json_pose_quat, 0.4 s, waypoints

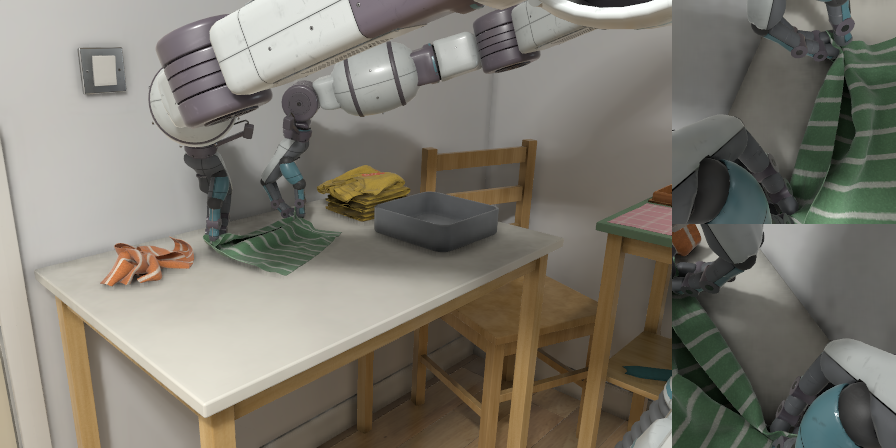R 808 -225 40, -42 -13 -90, 86 26 -44, 0, tips 22 52 151, 30 71 154, 6 68 153. L 834 -8 39, -27 32 -91, -60 68 42, 0, tips 19 -51 152, 30 -69 155, 6 -69 154. Camera -117 753 439, 61 -73 -30, -77 -64 0
{"right": {"position": [0.808, -0.225, 0.040], "rotation": [0.135, -0.582, -0.781, 0.181], "gripper": 0.000, "thumb": [0.022, 0.052, 0.151], "index": [0.030, 0.071, 0.154], "middle": [0.006, 0.068, 0.153]}, "left": {"position": [0.834, -0.008, 0.039], "rotation": [0.072, 0.346, -0.913, -0.205], "gripper": 0.000, "thumb": [0.019, -0.051, 0.152], "index": [0.030, -0.069, 0.155], "middle": [0.006, -0.069, 0.154]}}

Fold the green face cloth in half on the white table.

{"right": {"position": [0.809, -0.226, 0.041], "gripper": 0.010, "thumb": [0.021, 0.043, 0.154], "index": [0.030, 0.073, 0.154], "middle": [0.006, 0.073, 0.154]}, "left": {"position": [0.835, -0.008, 0.039], "gripper": 0.011, "thumb": [0.022, -0.041, 0.154], "index": [0.030, -0.073, 0.155], "middle": [0.006, -0.073, 0.154]}}
